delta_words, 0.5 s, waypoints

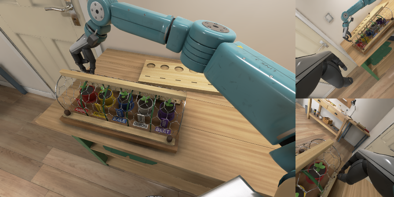R -227 300 388, -3 99 -13, -96 0 26, 4, tips 15 33 124, 16 59 126, 7 45 63. L -468 162 92, 0 100 0, -34 0 -94, 15, tips 15 -25 124, 15 -68 125, 6 -43 74. Base. Head -20 50. Camera 400, 0 77 64, 100 0 0

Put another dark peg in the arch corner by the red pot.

R down 16 near 4 tipnear 1 close 4t501509498i501492497m500500500 L open 1t500500500i500500500m500500500 E501500
